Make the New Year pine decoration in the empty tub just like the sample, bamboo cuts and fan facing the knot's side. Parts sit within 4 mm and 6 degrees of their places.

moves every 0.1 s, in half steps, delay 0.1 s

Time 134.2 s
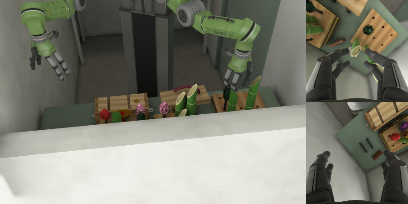C544 R391719526500600500588500452126t518426647i518574647m482574647r482426647e410679598 L580737518500600500575500566036t519526647i518474647m482474647r482526647e536690580

hold
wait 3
L497498503
hold
hold
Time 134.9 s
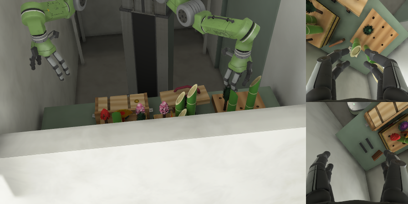C544 R391719526500600500588500452126t518426647i518574647m482574647r482426647e410679598 L580737518500600500575500566036t519526647i518474647m482474647r482526647e536690580

hold
L498512501
L498530501
L499548503
L499558503t500497500i500503500m500503500r500496500
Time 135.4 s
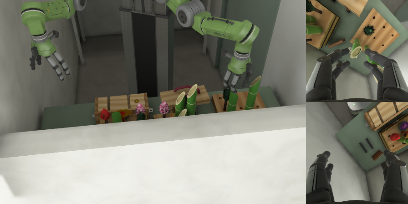C544 R391719526500600500588500452126t518426647i518574647m482574647r482426647e410679598 L580740518500600500575500566036t519526647i518474647m482474647r482526647e536691580

L499562503t500495500i500505500m500505500r500494500
L499558503t500495500i500505500m500505500
L499544503t500498499i500504499m500504499r500496499
L499528503t500494498i500509497m500509497r500491497
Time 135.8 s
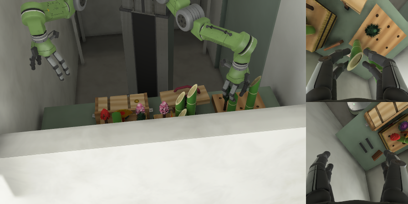C544 R391719526500600500588500452126t518426647i518574647m482574647r482426647e410679598 L580753518499600500575500566028t519522647i518477647m482478647r482522647e535697581

L497512503t500499500i500502500m500501500r500499500
Li500500501
L499498503r500504501
Lt500499501i500501501m500501501r500498501
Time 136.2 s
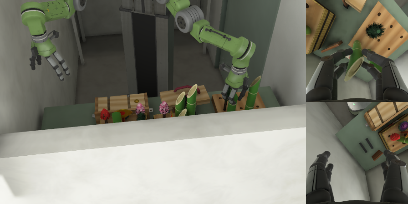C544 R391719526500600500588500452126t518426647i518574647m482574647r482426647e410679598 L579757518500600500575500566022t519519646i518481646m482481646r482518646e535698581

Lt500496500i500505500m500505500r500495500
Lt500495500r500495500
Lt500495500i500506500m500506500r500494500
L499498503t500499499i500502499m500501499r500498499
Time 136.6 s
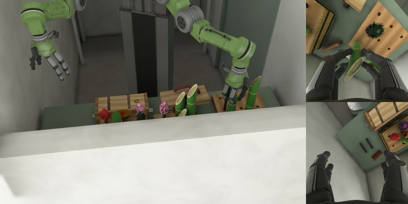C544 R391719526500600500588500452126t518426647i518574647m482574647r482426647e410679598 L579757518500600500575500566017t519516647i518483647m482484647r482516647e535698581

Lt500495498i500508497m500507497r500492497
Lt500491496i500514494m500513494r500486494
Lt500489495i500517492m500517493r500483492
Li500517493r500484493
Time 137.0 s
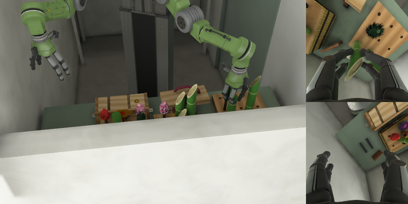C544 R391719526500600500588500452126t518426647i518574647m482574647r482426647e410679598 L579757518500600500575500566013t519515646i518485646m482486646r482514646e535698581

Lm500515494
hold
hold
L499480503
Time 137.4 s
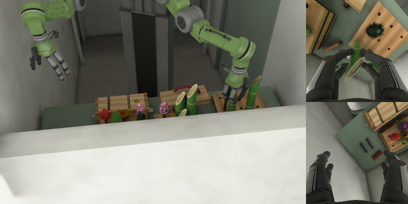C544 R391719526500600500588500452126t518426647i518574647m482574647r482426647e410679598 L579757518500600500575500566012t519514645i518486646m482487646r482514646e535698581

L499462503
L499448503
L496442501500498500500
L491432490500496500500
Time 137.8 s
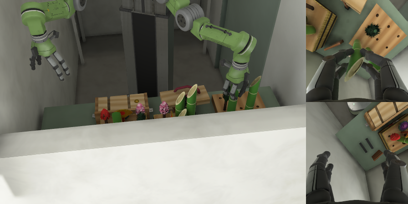C544 R391719526500600500588500452126t518426647i518574647m482574647r482426647e410679598 L579749518500600500575500566013t519514645i518486646m482487646r482514646e535696581

L478424477500492500500
L465416461500486500500
L453414450501480502500
L446414441501478502500
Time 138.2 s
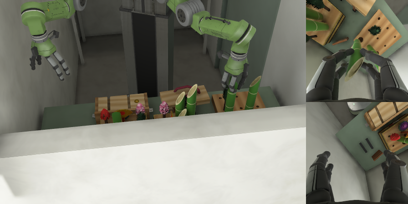C544 R391719526500600500588500452126t518426647i518574647m482574647r482426647e410679598 L574734512500600499570500571013t519514645i518486646m482487646r482514646e535688578

L443416440500478500500
L440416441500478500500e491446452
L436418443500476500500t499491497m501513495e488448449
L432422444501476502500
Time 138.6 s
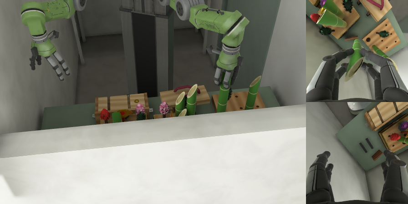C544 R391719526500600500588500452126t518426647i518574647m482574647r482426647e410679598 L562717499500600500558500582013t519514645i518486646m482487645r482514646e533676569

L427426447500476500500
L419430450498476501500
L414436454498476501500
L407448456498476501500e467460462
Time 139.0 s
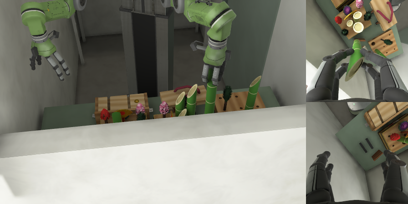C544 R391719526500600500588500452126t518426647i518574647m482574647r482426647e410679598 L547702488500600500543500590013t519514646i518486646m482487645r482514646e529663561

L398462461500474500500e461476462
L391482467500476500500e456490468
L389498474499476503500e455496476
L387514481499478503500e453504483
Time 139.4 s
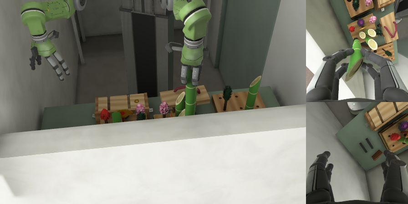C544 R391719526500600500588500452126t518426647i518574647m482574647r482426647e410679598 L526697479501600501527499596013t519514646i518486646m482487645r482514646e521657554

Re499498496 L386520485498478501500e450516482
Re499496496 L386530492500478500500e449522485
L387534495498480501500
L391538501498480501500
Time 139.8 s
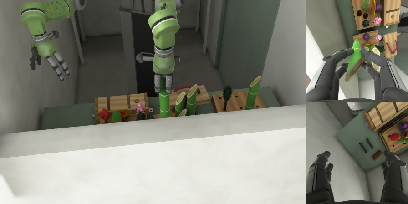C544 R391719526500600500588500452126t518426647i518574647m482574647r482426647e410679598 L503702476500600501511499599013t519514646i518486646m482487645r482514646e511659550

L394542508498480501500
L397546518501480502500
L400550529501480502500i501516493m501512495r501484493
L416552545498480501500i501516493m501512495r501484493
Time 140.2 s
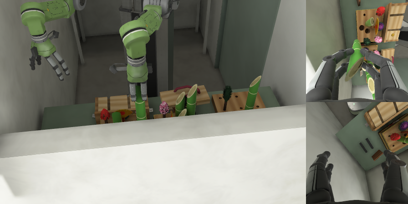C544 R391719526500600500588500452126t518426647i518574647m482574647r482426647e410678598 L483710477500600500498500600013t519514646i518486646m482487645r482514646e501662551

L433554561498482501500t498490496i501516494m501512495r501485494
L462546573498484501500i501516494m501512495r501485494
L484538574501486502500i501516494m501512495r501485494
L497530558501492502500t499490496i501516493m501512495r501485494
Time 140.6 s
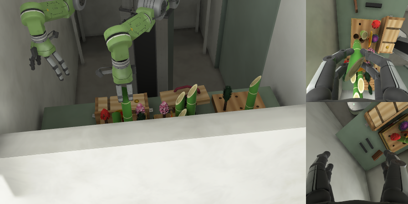C544 R391719526500600500588500452126t518426647i518574647m482574647r482426647e410678598 L469722490500600499484501599013t519514646i518486646m482487646r482514646e497669560

L500528534i501516493m501513495r501485494
L500522513i501516493m501513495r501485494
L499518504502498499500i501516493m501512495r501485494
L501512502i501516493m501512495r501485494
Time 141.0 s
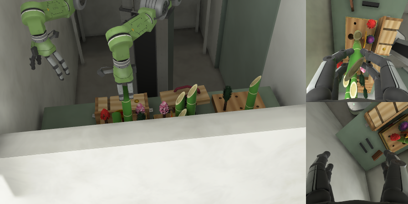C544 R391719527500600500588500452126t518426647i518574647m482574647r482426647e410678598 L468727496500600500482500598013t519514646i518486646m482487646r482514646e498674567

L501506502500500500500i501516493m501513495r501485494
Li502516493m502513495r502485494
Li502516493m502512495r502485494
Li502516493m502512495r502485494
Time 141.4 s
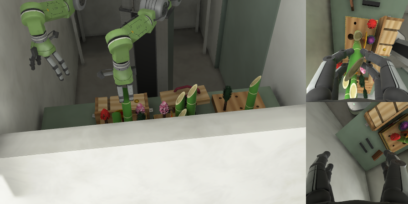C544 R391719526500600500588500452126t518426647i518574647m482574647r482426647e410678598 L468729496500600500481500598013t519514646i518486646m482487646r482514646e498675567

Li502516493m502512495r502485494
Li502516493m502512495r502485494
Li502516493m502512495r502485494
Li502516493m502512495r502485494
L503498503i502516493m502512495r502485494
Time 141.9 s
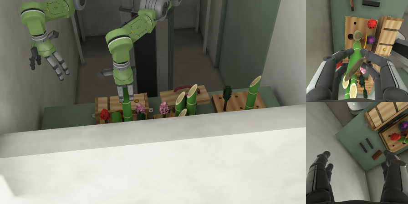C544 R391719526500600500588500452126t518426647i518574647m482574647r482426647e410678598 L468729496500600500481500598013t519514646i518486646m482487646r482514646e498675567

Li502516493m502512495r502485494
Li502516493m502512495r502485494
Li502516493m502512495r502485494
Li502516493m502512495r502485494
L501506502500496500500i502516493m502512495r502485494
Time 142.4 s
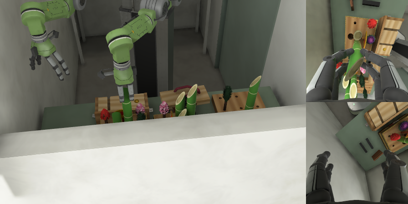C544 R391719526500600500588500452126t518426647i518574647m482574647r482426647e410678598 L469729496500600500481500598013t519514646i518486646m482487646r482514646e498675567

L499516503500488500500i502516493m502512495r502485494
L499522503500486500500i502516493m502512495r502485494
L499520503i502516493m502512495r502485494
L501516502i502516493m502512495r502485494
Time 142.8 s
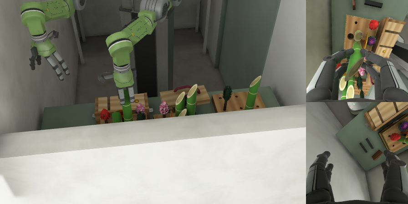C544 R391719526500600500588500452126t518426647i518574647m482574647r482426647e410678598 L468733496500600500474500597013t519514646i518486646m482487646r482514646e498676567

L501514502i502516493m502512495r502485494
L501514502i502516493m502512495r502485494
L501514502i502516493m502512495r502485494
L501510504i502516493m502512495r502485494
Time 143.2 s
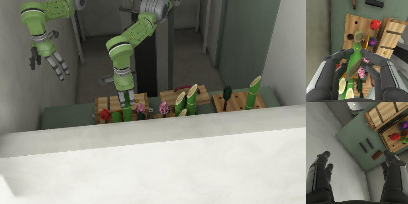C544 R391719526500600500588500452126t518426647i518574647m482574647r482426647e410678598 L468736496500600500474500597013t519514646i518486646m482487646r482514646e498677567

Li502516493m502512495r502485494
Li502516493m502512495r502485494
L501498502i502516493m502512495r502485494
Li502516493m502512496r502485494
L501506502i502516493m502512496r502485494
L501520502i502516493m502512496r502485494
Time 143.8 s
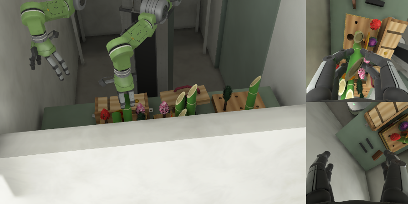C544 R391719526500600500588500452126t518426647i518574647m482574647r482426647e410678598 L468737496500600500474500597013t519514646i518486646m482487646r482514646e498678567

L503534503i502516493m502512495r502485494
L503540503i502516493m502512495r502485494
L503540503i502516493m502512495r502485494
L501532502i502516493m502512495r502485494
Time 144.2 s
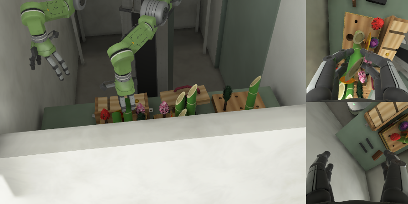C544 R391719526500600500588500452126t518426647i518574647m482574647r482426647e410678598 L468744496500600500474500597013t519514646i518486646m482487646r482514646e498681567

L501520502t499495498i501508497m501506498r501492497
L501508504t500501500i500501500m500501500r500499500
Li500499500m500499500r500501500
L501506504t500502500i500499500m500498500r500502500
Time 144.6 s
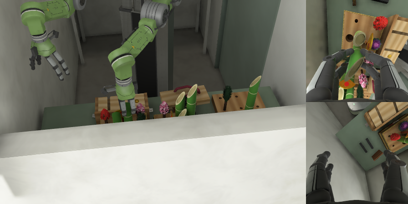C544 R391719526500600500588500452126t518426647i518574647m482574647r482426647e410678598 L468748496500600500474500597013t519514646i518485646m482487646r482514646e498683567

Lt500502500i500498500m500498500r500502500
Lt500502500i500498500m500497500r500502500
Lt499509500i500491500m500490500r500509500
Lt499509500i500490500m500489500r500511500
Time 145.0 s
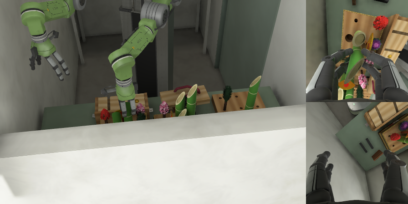C544 R391720526500600500588500452126t518426647i518574647m482574647r482426647e410678598 L468749496500600500474500597019t519518646i518483647m482484646r482517646e498683567

Lt500507500i500493500m500492500r500508500
Lt500502500r500503500
hold
hold
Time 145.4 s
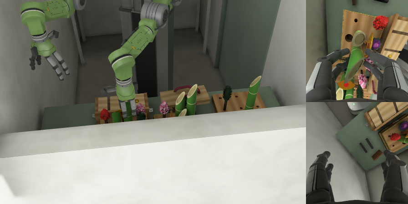C544 R391719527500600500588500452126t518426647i518574647m482574647r482426647e410678598 L469749496500600500474500597036t519526646i518474647m482474646r482526646e498683567

hold
L501498502500508500500
L501496502500516500500
L501494502500524500500
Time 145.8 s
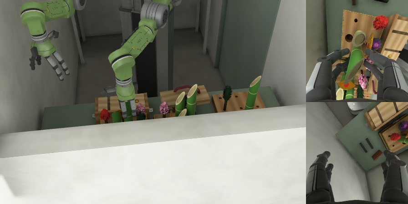C544 R391719526500600500588500452126t518426647i518574647m482574647r482426647e410678598 L469749496500600500476500597036t518526646i518474647m482474646r482526646e498683567

L501494502498530501500
L501496502498532501500
L501496504500532500500
L501496504502530499500
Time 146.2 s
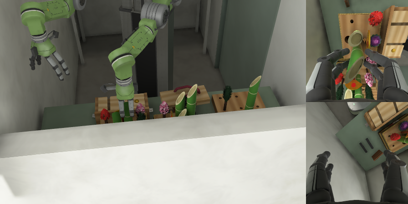C544 R391719526500600500588500452126t518426647i518574647m482574647r482426647e410678598 L468748496500600499496501600036t518526646i518474647m482474646r482526646e498684568

L501496502500528500500
L501498502500522500500
L501498502500516500500
L501496502500508500500
